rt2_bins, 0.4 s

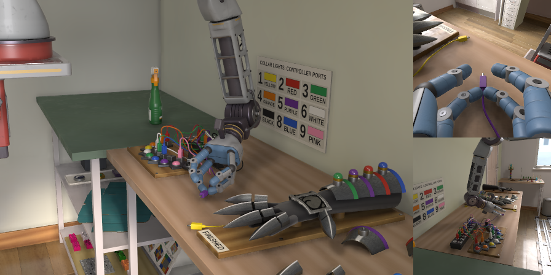R 533 -134 35, -66 -57 -49, -65 76 0, 26, tips 18 -21 147, 18 21 146, -18 9 144, -18 -7 144. Base. Camera 81 -1144 451, 39 88 -26, 92 -40 1

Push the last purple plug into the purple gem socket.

0 132 148 190 155 96 128 202 128 128 128 128 128 128 128 128 129 128 128 128 128 128 128
